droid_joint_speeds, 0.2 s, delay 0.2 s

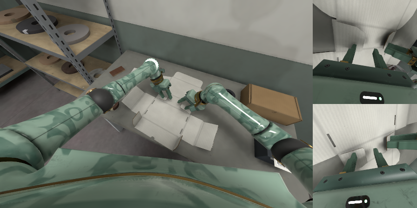R joints 37 37 -50 102 78 -77 -88, 467 -120 43, 21 45 -87, 37 78 50, 50. L joints 58 2 -53 51 99 -99 37, 514 -18 43, -21 -45 -87, -39 -78 50, 50. Torso joints 344. Base. Head 6 59. Camera 131 6 585, 51 5 -86, 10 -99 0

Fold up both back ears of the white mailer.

[0.42, 0.23, -0.28, 0.19, 0.58, -0.90, 0.65, 0.54, 0.22, 0.20, -0.22, 0.31, -0.15, -0.36, 0.44, 0.55, 0.000, 0.000, 0.000, 0.00, 0.00, 0.00]
